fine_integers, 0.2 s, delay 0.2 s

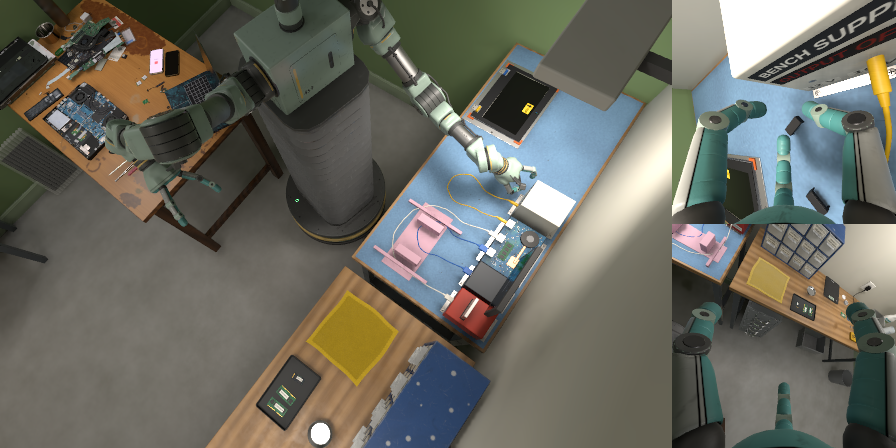R 203 -514 452, 78 4 -63, 11 -99 8, 142, tips 0 -82 147, 71 41 147, -71 41 147. L 677 397 65, 44 54 -72, 44 -83 -35, 47, tips 0 32 147, 27 -16 146, -27 -16 146. Base. Camera 800 -374 1379, -31 12 -94, 63 77 -11
20318,-51450,45203,28087,2119,13454,14210,0,-8185,14667,7070,4080,14674,-7069,4080,14674,67680,39718,6510,-24929,-4553,-7805,4684,0,3188,14664,2683,-1569,14640,-2688,-1601,14614,0,0,0

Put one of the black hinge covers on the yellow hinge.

20328,-51458,45201,28079,2124,13454,14210,0,-8180,14669,7068,4079,14675,-7068,4079,14675,67406,40425,5906,-24931,-4554,-7802,4725,0,3266,14654,2716,-1579,14649,-2714,-1627,14623,0,-3,-1
